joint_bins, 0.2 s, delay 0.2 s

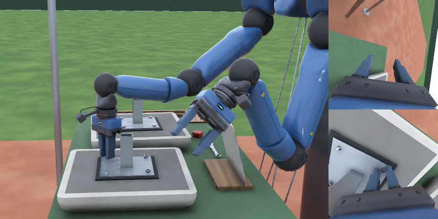R joints -17 51 50 0 -100 168, 677 -33 94, 0 0 -100, 49 -87 0, 23. L joints 20 15 133 0 -98 -113, 552 388 262, 72 26 -64, 69 -17 71, 60. Torso joints 631. Base. Camera 872 1318 587, -26 -93 -25, -96 27 1

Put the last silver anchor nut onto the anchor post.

141 119 150 125 119 108 62 128 128 128 128 128 128 163 128 128 128 128
